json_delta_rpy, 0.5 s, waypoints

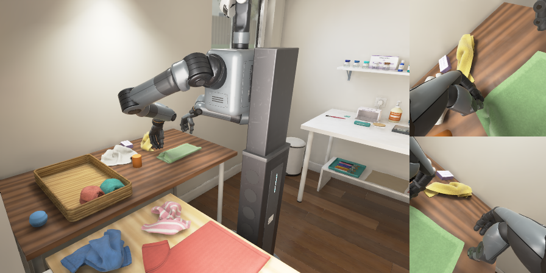R 506 -148 842, 0 1 -100, 100 1 0, 39, tips 17 19 124, 26 75 125, 6 75 125, -15 75 121. L 512 61 800, -37 2 -93, -93 6 37, 0, tips 16 -42 123, 24 -53 125, 6 -51 125, -13 -51 121. Base. Camera -560 910 1378, 61 -70 -36, -75 -66 2

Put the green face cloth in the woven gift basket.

{"right": {"position": {"x": 2.6, "y": -10.2, "z": 5.3}, "rotation": {"roll": 0.3, "pitch": -0.2, "yaw": 7.6}, "thumb": {"thumb_x": 0.2, "thumb_y": 0.5, "thumb_z": 0.0}, "index": {"index_x": -0.4, "index_y": -0.8, "index_z": -0.1}, "middle": {"middle_x": 0.0, "middle_y": 0.1, "middle_z": 0.0}, "ring": {"ring_x": 0.1, "ring_y": 0.1, "ring_z": 0.0}}, "left": {"position": {"x": -14.5, "y": -20.9, "z": 14.0}, "rotation": {"roll": -1.8, "pitch": -6.4, "yaw": -20.4}, "grip": 0.12, "thumb": {"thumb_x": 0.9, "thumb_y": 9.8, "thumb_z": 0.0}, "index": {"index_x": 0.6, "index_y": -8.1, "index_z": -1.0}, "middle": {"middle_x": 0.0, "middle_y": -10.0, "middle_z": -0.6}, "ring": {"ring_x": -0.6, "ring_y": -10.0, "ring_z": -0.1}}}
